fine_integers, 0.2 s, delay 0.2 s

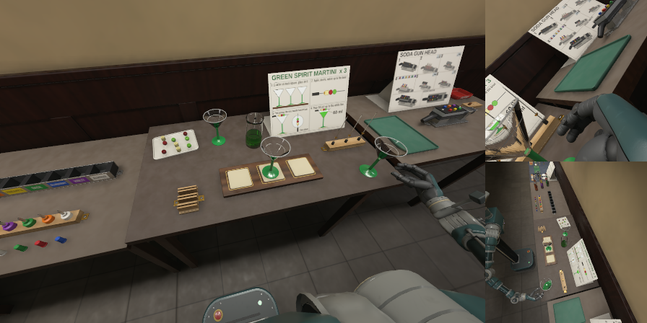R 384 -688 893, 86 48 -14, 49 -87 0, 32, tips 15 23 124, 24 71 126, 6 70 125, -10 40 66, -21 39 60. Base. Head -13 49. Camera 126 -24 1414, 64 -14 -76, -22 -98 0
38368,-68801,89322,-20787,-5435,-18113,3241,1517,2310,12407,2389,7054,12551,642,7048,12523,-970,3999,6584,-2148,3898,5960,0,0,0,-2211,8611

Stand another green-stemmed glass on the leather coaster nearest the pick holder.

41201,-67354,88728,-20787,-5440,-18110,2745,1520,2593,12407,2389,6704,12551,642,6848,12523,-974,4065,6650,-2139,3910,5997,18,-9,0,-2228,8598
